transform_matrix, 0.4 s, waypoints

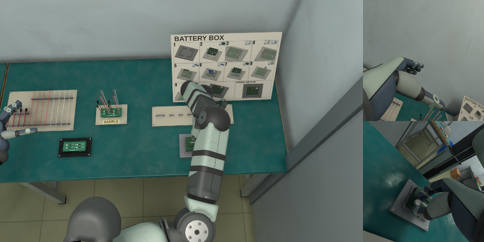R 412 -378 49, 1 0 -100, -89 47 -1, 20, tips 13 23 104, 20 56 105, 5 56 105, -8 34 55. L 526 147 388, 30 -95 -9, -95 -28 -13, 81, tips 13 10 103, 18 -89 104, 3 -89 105, -11 -90 102. Base. Camera -4 -146 1279, 38 -14 -92, -33 -94 0
right matrix: -0.465 -0.885 0.012 0.412 -0.885 0.465 0.003 -0.378 -0.008 -0.009 -1.000 0.049; gripper: 0.020; thumb: 0.013 0.023 0.104; index: 0.020 0.056 0.105; middle: 0.005 0.056 0.105; ring: -0.008 0.034 0.055
left matrix: -0.102 -0.950 0.295 0.526 -0.128 -0.282 -0.951 0.147 0.987 -0.134 -0.093 0.388; gripper: 0.081; thumb: 0.013 0.010 0.103; index: 0.018 -0.089 0.104; middle: 0.003 -0.089 0.105; ring: -0.011 -0.090 0.102
base: 0.000 0.000 0.000

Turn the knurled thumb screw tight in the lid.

right matrix: 0.370 -0.929 0.012 0.413 -0.929 -0.370 -0.003 -0.377 0.007 -0.010 -1.000 0.051; gripper: 0.021; thumb: 0.013 0.022 0.104
left matrix: -0.103 -0.950 0.295 0.525 -0.127 -0.282 -0.951 0.148 0.987 -0.135 -0.092 0.388
